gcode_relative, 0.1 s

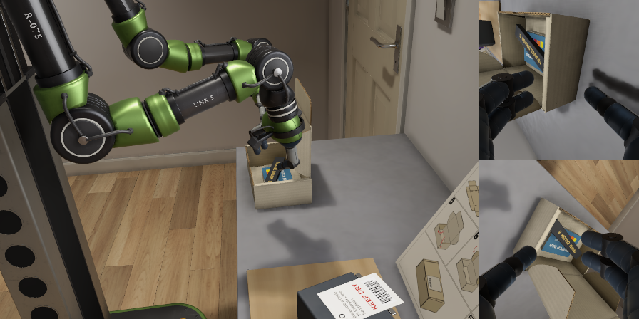R 456 -68 955, -17 52 -83, -58 63 52, 44, tips 0 -31 145, 12 30 147, -12 30 147. L 490 262 874, 0 -79 -62, 0 62 -79, 50, tips 0 34 146, 12 -33 147, -12 -33 147. Base. Camera 351 -941 1423, 4 88 -47, 99 -9 -9

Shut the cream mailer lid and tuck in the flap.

T1 G91 G1 X15.3 Y3.8 Z17.5 A2.8 B1.9 C-2.3 S44.6
T2 G91 G1 X3.4 Y-5.8 Z-4.0 A0.0 B0.0 C0.0 S49.8
